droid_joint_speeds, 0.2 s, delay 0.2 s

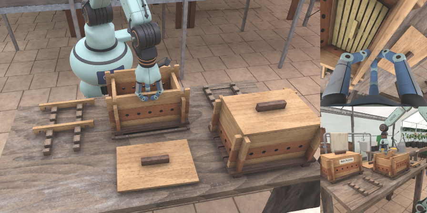R joints -2 25 100 2 51 18, 472 22 174, -6 3 -100, 95 -30 -7, 15, tips 0 -17 147, 12 8 145, -12 8 145. Torso joints 272. Base. Camera 1187 -293 775, -68 35 -64, 46 89 -1

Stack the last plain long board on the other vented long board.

[0.00, -0.07, -0.03, 0.00, 0.10, 0.00, 0.90, 0.000, -0.040, 0.016, 0.003, 0.025, 0.004, -0.003, 0.025, 0.004, 0.000, 0.000, 0.000, 0.00]
